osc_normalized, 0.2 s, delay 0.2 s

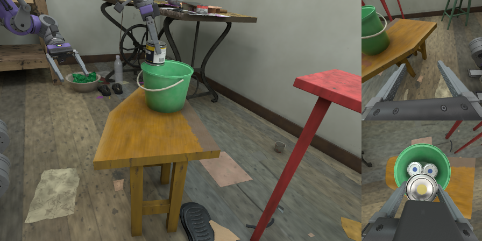R 721 -46 230, 32 -11 -94, -38 -93 -2, 71. L 463 118 96, 17 -81 -57, -98 -16 -6, 80. Camera 331 -726 409, 53 67 -52, 82 -57 11

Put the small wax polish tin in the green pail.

[0.009, -0.002, -0.098, -0.007, 0.019, -0.014, -0.54, 0.000, 0.000, 0.000, 0.000, 0.000, 0.000, -1.00]
